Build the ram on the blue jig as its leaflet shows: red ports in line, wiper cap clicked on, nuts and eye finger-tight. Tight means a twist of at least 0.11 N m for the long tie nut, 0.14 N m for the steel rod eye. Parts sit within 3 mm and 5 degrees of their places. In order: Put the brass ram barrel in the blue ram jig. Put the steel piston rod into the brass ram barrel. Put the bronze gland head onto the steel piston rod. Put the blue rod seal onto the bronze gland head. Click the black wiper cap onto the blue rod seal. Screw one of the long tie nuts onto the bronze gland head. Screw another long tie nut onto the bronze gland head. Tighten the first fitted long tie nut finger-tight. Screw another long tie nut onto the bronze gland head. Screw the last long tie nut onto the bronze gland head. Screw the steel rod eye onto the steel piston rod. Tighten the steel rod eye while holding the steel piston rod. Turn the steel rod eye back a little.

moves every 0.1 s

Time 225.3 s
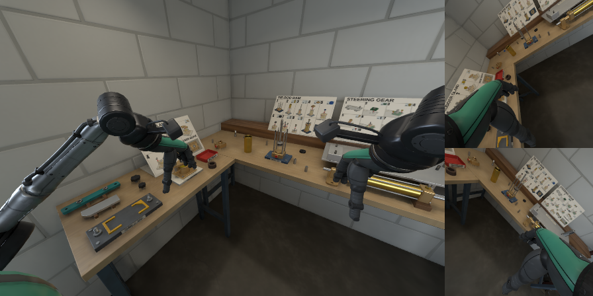C525 R566561312499600500540500592096t515488623i521606624m504606625r487607622l472604602e614548235 L469559334500600499460499408096t515512623i521394624m504394625r487393622l472396602e394559288 E524518

hold
hold
B503501499
B506502499
L500500501 B509503498
R500501502 B511503498
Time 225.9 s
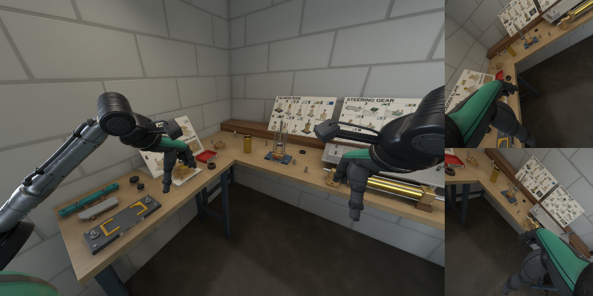C525 R566561312499600500540500592096t515488623i521606624m504606625r487607622l472604602e614548235 L469559334500600499460499408096t515512623i521394624m504394625r487393622l472396602e393559287 E524518

B514504497
B517505496
B520506495
B522507495
B525508495
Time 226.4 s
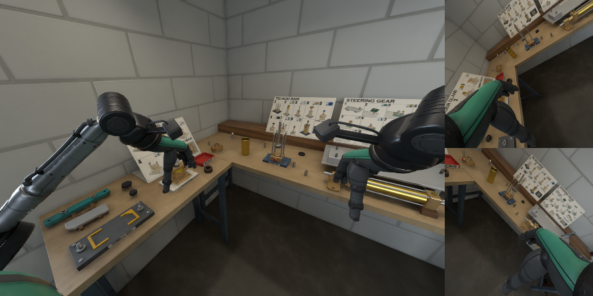C525 R566561312499600500540500592096t515488623i521606624m504606625r487607622l472604602e614548234 L469559334500600499460499408096t515512623i521394624m504394625r487393622l472396602e393559286 E524518

B528509494
B530509494
B532510493
B534510493
B536511492
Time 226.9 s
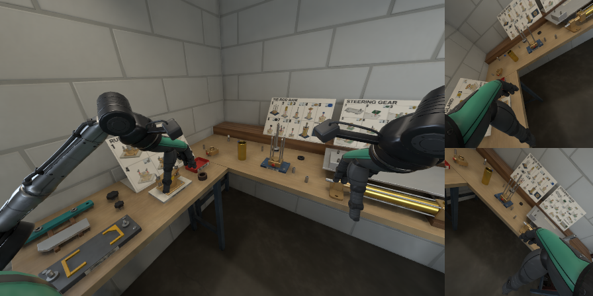C525 R566561312499600500540500592096t515488623i521606624m504606625r487607622l472604602e614548234 L469559334500600499460499408096t515512623i521394624m504394625r487393622l472396602e393559286 E524518

B538512492
B540513491
B542513491
B543513490
B544513490
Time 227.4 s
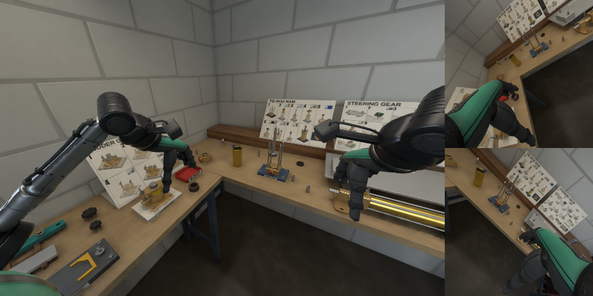C525 R566561312499600500540500592096t515488623i521606624m504606625r487607622l472604602e614548234 L469559334500600499460499408096t515512623i521394624m504394625r487393622l472396602e393559285 E524518

B545513490
B546514490
B547514490
B547514490
B548515490
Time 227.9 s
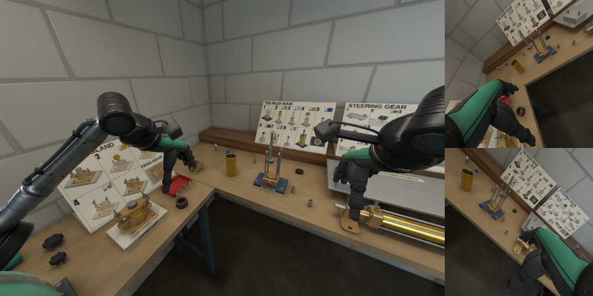C525 R566561312499600500540500592096t515488623i521606624m504606625r487607622l472604602e614548233 L469559334500600499460499408096t515512623i521394624m504394625r487393622l472396602e393559285 E524518

B548515490
B548515490
B547514490
B547514489
B547514489
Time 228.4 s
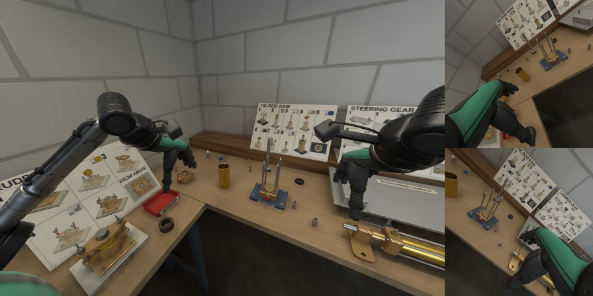C525 R566561312499600500540500592096t515488623i521606624m504606625r487607622l472604602e614548233 L469559334500600499460499408096t515512623i521394624m504394625r487393622l472396602e393559285 E524518

B546514490
B545514491
B544513491
B543513490
B541513491
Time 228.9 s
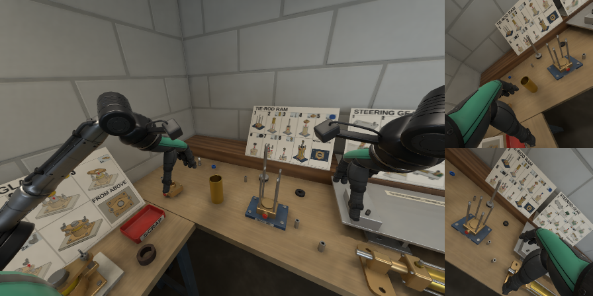C525 R566561312499600500540500592096t515488623i521606624m504606625r487607622l472604602e614548234 L469559334500600499460499408096t515512623i521394624m504394625r487393622l472396602e393559285 E524518

B540513491
B538512492
B536511492
B534510493
B532509493
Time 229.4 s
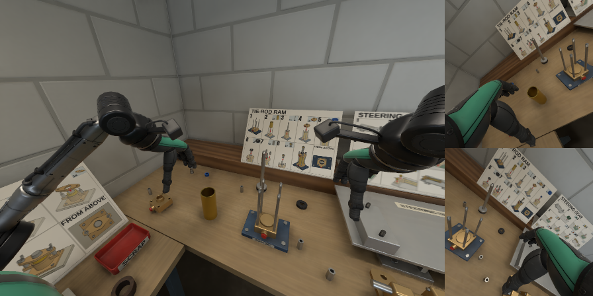C525 R566561312499600500540500592096t515488623i521606624m504606625r487607622l472604602e614548234 L469559334500600499460499408096t515512623i521394624m504394625r487393622l472396602e393559286 E524518

B530509493
B528509494
B525508495
B522507495
B520506495
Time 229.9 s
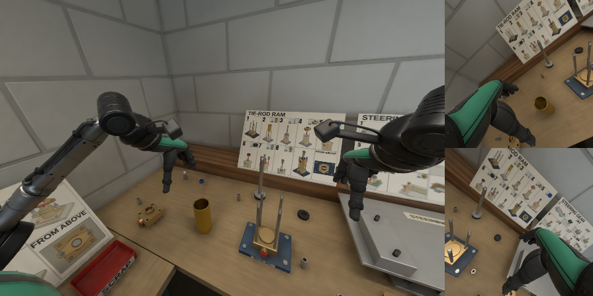C525 R566561312499600500540500592096t515488623i521606624m504606625r487607622l472604602e614548234 L469559334500600499460499408096t515512623i521394624m504394625r487393622l472396602e393559286 E524518

B517505496
B514504497
B511504498
B509503498
B506502499
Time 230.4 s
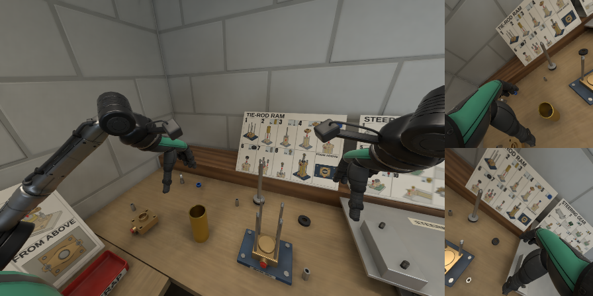C525 R566561312499600500540500592096t515488623i521606624m504606625r487607622l472604602e614548235 L469559334500600499460499408096t515512623i521394624m504394625r487393622l472396602e394559287 E524518

hold
hold
hold
hold
hold
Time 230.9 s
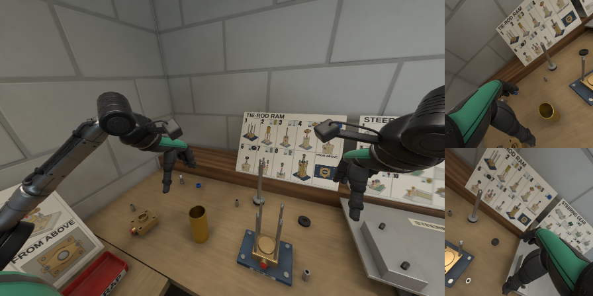C525 R566561312499600500540500592096t515488623i521606624m504606625r487607622l472604602e614548236 L469559334500600499460499408096t515512623i521394624m504394625r487393622l472396602e394559288 E524518

hold
R500502500 L500502500
R500509500e504500499 L500509500e498504500
R500517501e506505499 L501517501e497510501
R501522501e507512502 L500522501499500500500e497516502
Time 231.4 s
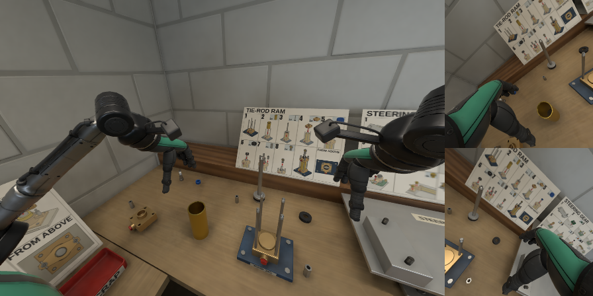C525 R566561310499600500540500592096t515488623i521606624m504606625r487607622l472604602e615544234 L469560332499600499460499408096t515512623i521394624m504394625r487393622l472396602e392556286 E524518

R500516501e505511502 L500517501e497514501
R500508499e504505501 L500509499500500500500e497508500
Re502498499 L499499498e498500499
hold
R499499499
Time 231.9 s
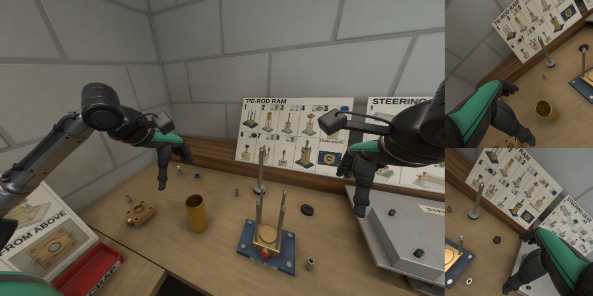C527 R565559308499600500540500592096t515488623i521606624m504606625r487607622l472604602e616541232 L467557330500600499461499408096t515512623i521394624m504394625r487393622l472396602e390554283 E524518

hold
hold
E500510
E501532
E501558
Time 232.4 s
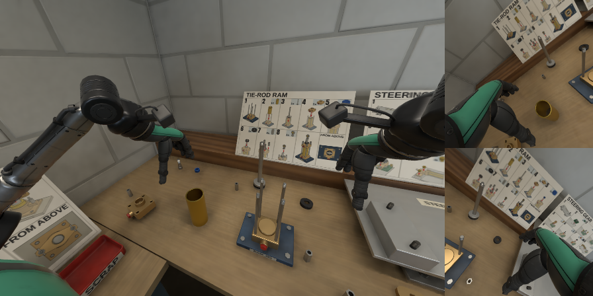C530 R565557308499600500540500592096t515488623i521606624m504606625r487607622l472604602e616539232 L467556330500600499460499408096t515512623i521394624m504394625r487393622l472396602e390553284 E524522

E502571
E502562
hold
hold
hold
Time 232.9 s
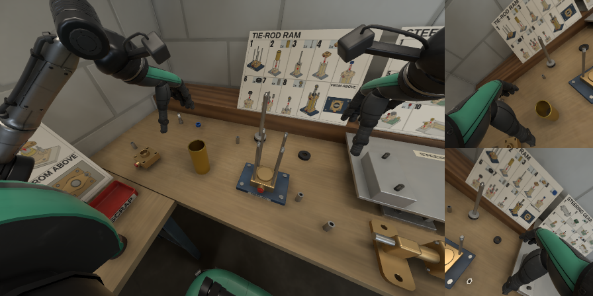C544 R566552310499600500541500591096t515488623i521606624m504606625r487607622l472604602e616534233 L469550333500600499459499409096t515512623i521394624m504394625r487393622l472396602e391547287 E524536

hold
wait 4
Li501500500r500508501l500501501
Li502500500m501500500r500538496l502520507
Lm502500500r502562471l505552498
Li502500500r503551451l507561471
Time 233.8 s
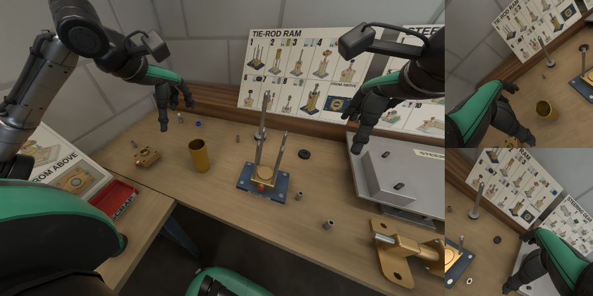C544 R566552310499600500541500591096t515488623i521606624m504606625r487607622l472604602e616534233 L469550333500600499459499409096t515512623i523394624m505394625r488449604l475438606e391547287 E524536

Lr503523453l505538452
Ll502511465
Ll500499484
Lr500500498
Lr500500499
Ri501500500r500492501l500499501 Ll500500499
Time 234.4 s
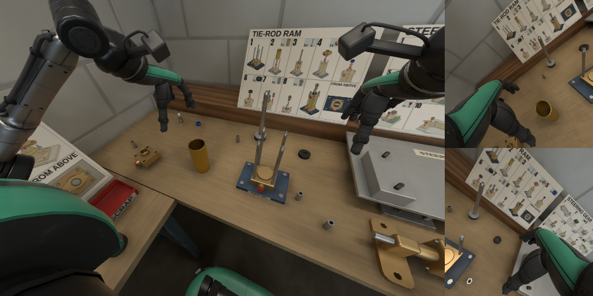C544 R566552310499600500541500591096t515488623i521606624m504606625r487607622l472604602e616534233 L469550333500600499459499409096t515512623i524395624m506394625r490460567l479461560e391547287 E524536

Ri502500500m501500500r500462496l502480507
Rm502500500r502438471l505448498
Rm502500500r503449450l507439471
Ri501500500r503477453l505462452
Rl502489465
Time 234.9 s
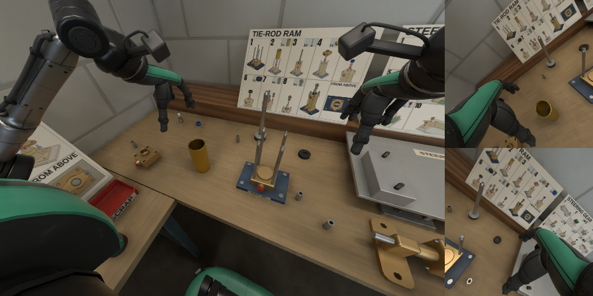C544 R566552310499600500541500591096t515488623i523605624m506606625r490540575l479538576e616534233 L469550333500600499459499409096t515512623i524395624m506394625r490460566l478461560e391547288 E524536

Rr500500492l500501484
hold
R503497497r500500499
R507491494l500500499
R513483489
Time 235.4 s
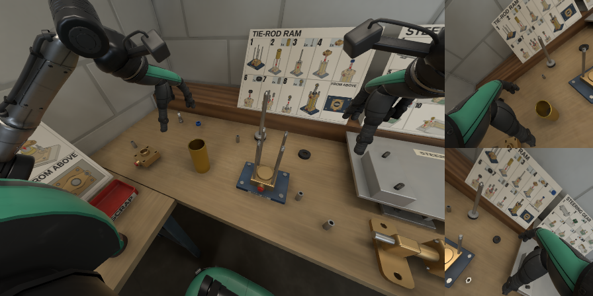C544 R567550309499600500541500591096t515488623i524605624m506606625r490540566l479539560e617533232 L469550333500600499459499409096t515512623i524395624m506394625r490460566l478461560e391547287 E524536

R519475484
R523471481
R524469480
R521473482
R517478486
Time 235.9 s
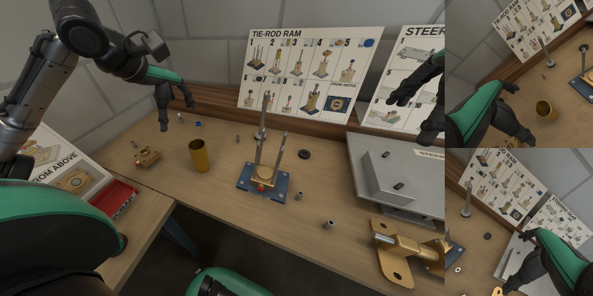C544 R578537300499600501541500591096t515488623i524605624m506606625r490540566l478539560e620529223 L469550333500600499459499409096t515512623i524395624m506394625r490460566l478461560e391547288 E524536

R510487492
R504494497
R501498499
hold
hold
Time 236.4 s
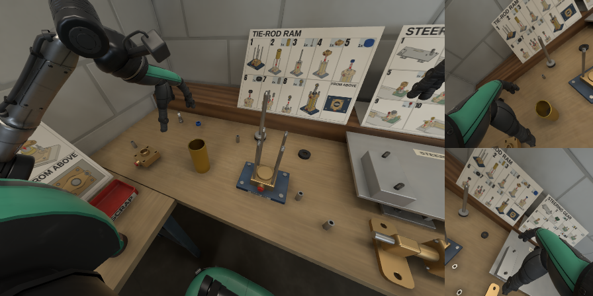C544 R580533298499600500541500591096t515488623i524605624m506606625r490540566l478539560e621528221 L469550333500600499459499409096t515512623i524395624m506394625r490460566l478461560e391547288 E524536

hold
R498501501500500501500
R496502502501499502500
R493504502501498504500
R489505502501497506500e502501495
R486507503501496509500e502501494
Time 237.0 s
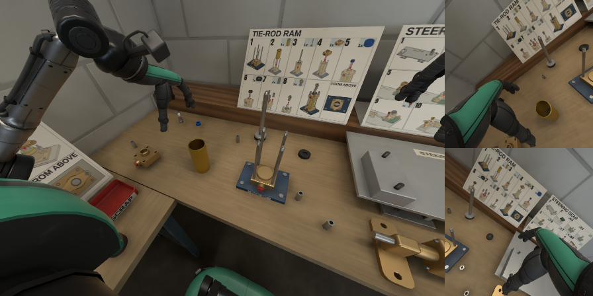C544 R577535299493600501538502593096t515488623i524605624m506606625r490540566l478539560e621528220 L469550333500600499459499409096t515512623i524395624m506394625r490460566l478461560e391547287 E524536

R483507503502496511500e502501493
R479507503503495513500e501503494
R476507503503495515500e502503492
R473507502502495517500e502503492
R470506501502495520500e502504491
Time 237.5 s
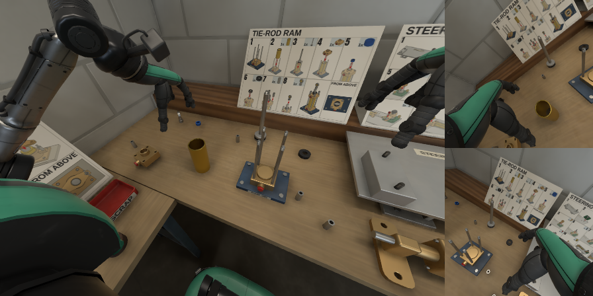C544 R564538301467595503529507596096t515488623i524605624m506606625r490540566l478539560e622529217 L469550333500600499459499409096t515512623i524395624m506394625r490460566l478461560e391547288 E524536

R468504500502496523500e503503487
R467501498502497526500e503503485
R466497497502497529500e502504486
R466492497501498532500e502506486
R469488497500501534500e502506485
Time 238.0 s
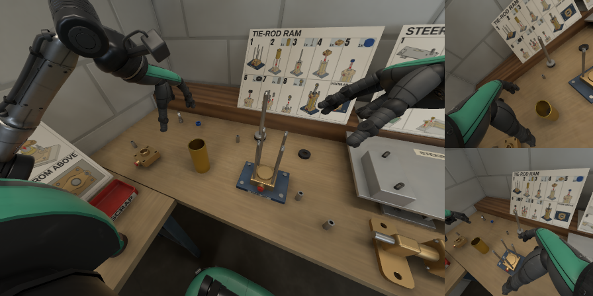C544 R545536300427568503518516597096t515488623i524605624m506606625r490540566l478539560e623531210 L469550333500600499459499409096t515512623i524395624m506394625r490460566l478461560e391547288 E524536

R472483497499503536500e502503483
R478478498498504539500e502505482
R485472501497506542500e501504483
R494468504494509545500e501504483
R503462508489512551500e500503486
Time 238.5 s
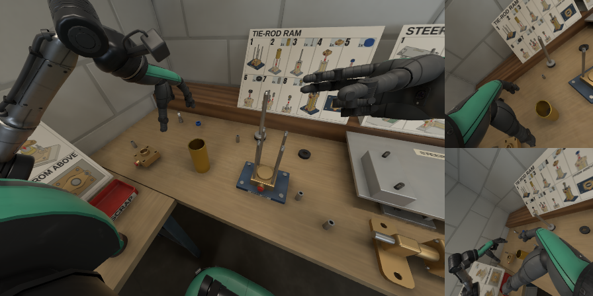C544 R536520301401504511512534593096t515488623i524605624m506606625r490540566l478539560e624533202 L469550333500600499459499409096t515512623i524395624m506394625r490460566l478461560e391547288 E524536

R514457512482513557500e500501488
R521457517475511560500e500501496
R525462521471507560500e500501503
R527469524469503559500e500501508
R529476526467502558500
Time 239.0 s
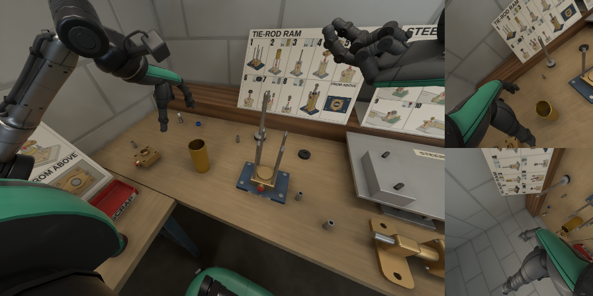C544 R549499312444430543469567567096t515488623i524605624m506606625r490540566l478539560e624534201 L469550333500600499459499409096t515512623i524395624m506394625r490460566l478461560e391547287 E524536

R531486527466501558500
R531496527466501558500
R530506526465501558500
R526515524465501557500
R520521521465501556500
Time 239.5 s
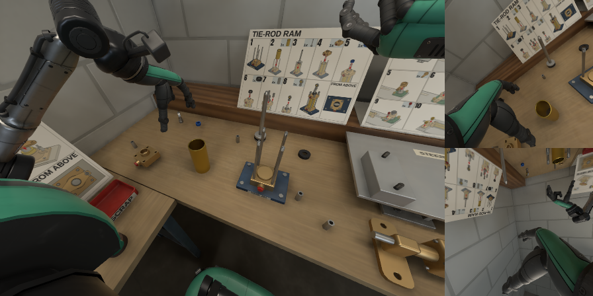C544 R567502327514451586412533533096t515488623i524605624m506606625r490540566l478539560e624532206 L469550333500600499459499409096t515512623i524395624m506394625r490460566l478461560e391547288 E524536

R515526518465501555500
R510526513466502554500
R506524507467503552500
R504519503468505550500
R503516499468506547500
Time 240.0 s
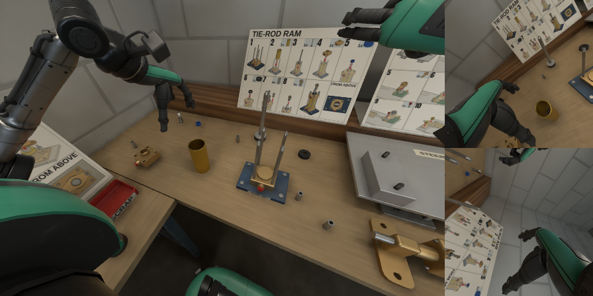C544 R572517332529530591414467539096t515488623i524605624m506606625r490540566l478539560e623531211 L469550333500600499459499409096t515512623i524395624m506394625r490460566l478461560e391547288 E524536

R503514495468507545500
R499512490468508543500
R495510486468508540500
R491508483469507537500
R488505479470505533500
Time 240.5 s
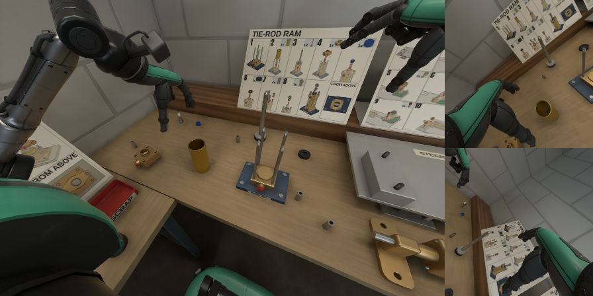C544 R569524325500581559451449570096t515488623i524605624m506606625r490540566l478539560e623529214 L469550333500600499459499409096t515512623i524395624m506394625r490460566l478461560e391547288 E524536

R489503475471503527500
R495504471472500518500
R503506468475496507500
R511508467481491497500
R517509469486487491500e501501496
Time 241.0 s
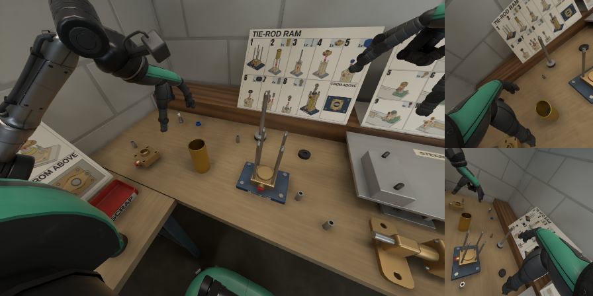C544 R568528307479597515457477587096t515488623i524605624m506606625r490540566l478539560e622527213 L469550333500600499459499409096t515512623i524395624m506394625r490460566l478461560e391547287 E524536

R519509472490485488500e501503497
R518508476493485488500
R516506479496486489500
R515504482497487491500
R513504485497489493500
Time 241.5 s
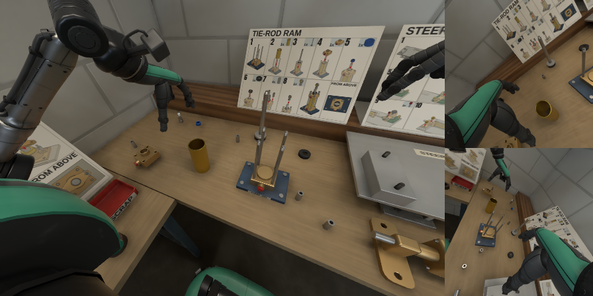C544 R577531295495600503435494575096t515488623i524605624m506606625r490540566l478539560e623528211 L469550333500600499459499409096t515512623i524395624m506394625r490460566l478461560e391547288 E524536

R510503488497491494500
R507502491498493496500
R505501493499495497500
hold
hold
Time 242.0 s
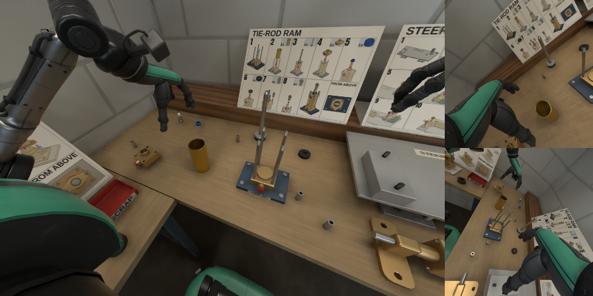C544 R580532292500600500428500569096t515488623i524605624m506606625r490540566l478539560e623528210 L469550333500600499459499409096t515512623i524395624m506394625r490460566l478461560e391547288 E524536

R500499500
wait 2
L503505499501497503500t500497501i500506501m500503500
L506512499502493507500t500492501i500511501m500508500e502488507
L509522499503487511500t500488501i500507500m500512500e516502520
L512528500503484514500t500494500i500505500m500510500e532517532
